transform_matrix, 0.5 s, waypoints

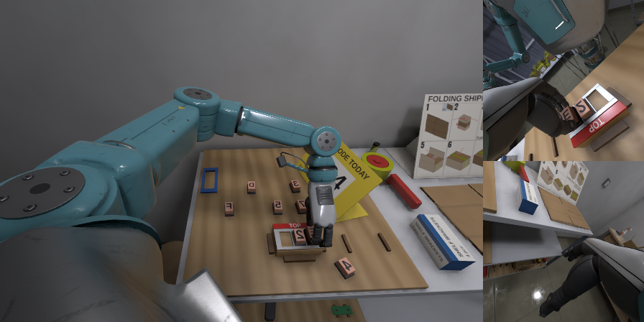R 487 -316 83, 0 0 -100, 100 0 0, 96, tips 15 -12 123, 21 106 124, 4 106 125. L 420 157 89, 3 -3 -100, 61 79 0, 28, tips 15 -24 124, 20 -67 125, 4 -68 125. Base. Head 49 41. Camera 110 64 552, 49 58 -65, 76 -65 0
right matrix: 0.000 1.000 0.000 0.487 1.000 0.000 0.000 -0.316 0.000 0.000 -1.000 0.083; gripper: 0.096; thumb: 0.015 -0.012 0.123; index: 0.021 0.106 0.124; middle: 0.004 0.106 0.125
left matrix: -0.790 0.612 0.034 0.420 0.611 0.791 -0.030 0.157 -0.045 -0.004 -0.999 0.089; gripper: 0.028; thumb: 0.015 -0.024 0.124; index: 0.020 -0.067 0.125; middle: 0.004 -0.068 0.125
base: 0.000 0.000 0.000
head: 0.863 0.710

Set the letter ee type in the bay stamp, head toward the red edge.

right matrix: 0.000 1.000 0.000 0.488 1.000 0.000 -0.001 -0.316 -0.001 0.000 -1.000 0.083
left matrix: -0.790 0.612 0.042 0.420 0.610 0.791 -0.048 0.157 -0.062 -0.013 -0.998 0.082; gripper: 0.014; thumb: 0.017 -0.047 0.118; index: 0.020 -0.052 0.121; middle: 0.004 -0.062 0.123
head: 0.862 0.710
